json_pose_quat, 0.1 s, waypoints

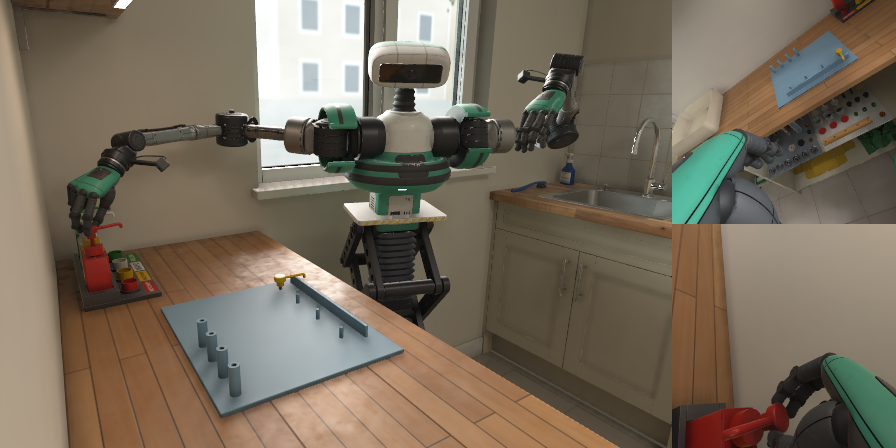R 243 -808 173, 5 -29 -95, 94 -32 15, 19, tips 13 30 123, 24 66 125, 5 63 124, -10 43 56, -22 42 50. L 299 235 338, 0 0 -100, -46 89 0, 96, tips 15 12 123, 21 -106 124, 4 -106 125, -13 -107 122, -28 -104 102. Base. Camera 1295 -510 438, -94 23 -26, 24 97 0
{"right": {"position": [0.243, -0.808, 0.173], "rotation": [0.136, 0.808, 0.569, -0.063], "gripper": 0.019, "thumb": [0.013, 0.030, 0.123], "index": [0.024, 0.066, 0.125], "middle": [0.005, 0.063, 0.124], "ring": [-0.010, 0.043, 0.056], "little": [-0.022, 0.042, 0.050]}, "left": {"position": [0.299, 0.235, 0.338], "rotation": [0.001, 0.238, -0.971, 0.000], "gripper": 0.096, "thumb": [0.015, 0.012, 0.123], "index": [0.021, -0.106, 0.124], "middle": [0.004, -0.106, 0.125], "ring": [-0.013, -0.107, 0.122], "little": [-0.028, -0.104, 0.102]}, "base": [0.000, 0.000, 0.000]}

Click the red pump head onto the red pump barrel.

{"right": {"position": [0.242, -0.807, 0.175], "rotation": [0.137, 0.808, 0.569, -0.063], "gripper": 0.004, "thumb": [0.017, 0.051, 0.116], "index": [0.022, 0.053, 0.122], "middle": [0.006, 0.054, 0.120], "little": [-0.022, 0.042, 0.051]}, "left": {"position": [0.299, 0.236, 0.338], "rotation": [-0.001, 0.242, -0.970, 0.000]}}
